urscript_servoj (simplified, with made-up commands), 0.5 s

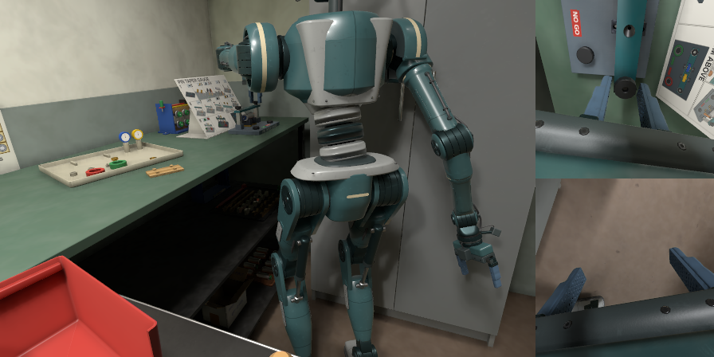R joints -42 7 27 56 10 -31 57, -156 -444 494, -27 -21 -94, -96 -5 29, 110. L joints 93 12 -87 42 89 -95 167, 626 144 1029, 0 0 -100, 68 73 0, 34. Torso joints 424. Base. Camera -870 368 1181, 93 -16 -34, -19 -98 -5
right: servoj([-0.7293, 0.1152, 0.4646, 0.9708, 0.1780, -0.5369, 0.9953])
right: rq_move(0)
left: servoj([1.6153, 0.2116, -1.5124, 0.7300, 1.5490, -1.6522, 2.9078])
left: rq_move(176)
set_torso([0.424])
set_base([0.000, 0.000, 0.0000])

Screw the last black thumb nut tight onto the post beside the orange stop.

right: servoj([-0.7155, 0.1192, 0.4628, 0.9444, 0.1772, -0.5242, 0.9940])
left: servoj([1.6158, 0.2116, -1.5303, 0.7309, 1.5628, -1.6414, 2.9121])
left: rq_move(216)
set_torso([0.428])
set_base([0.000, 0.000, 0.0001])
